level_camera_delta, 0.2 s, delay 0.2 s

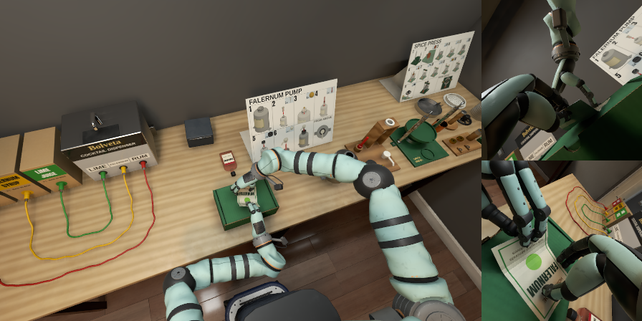R 48 817 349, 0 100 0, -97 0 -25, 40, tips 13 13 105, 18 66 105, 4 66 106. L 70 804 287, -31 50 81, 22 86 -46, 0, tips 9 -36 102, 17 -40 103, 5 -45 104. Base. Camera 1797, 4 86 51, 100 -5 0

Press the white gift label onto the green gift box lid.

R503513493500500500499t500501500i500500500m500500500 L500500500t516474484i499517489m499514491 B500500500
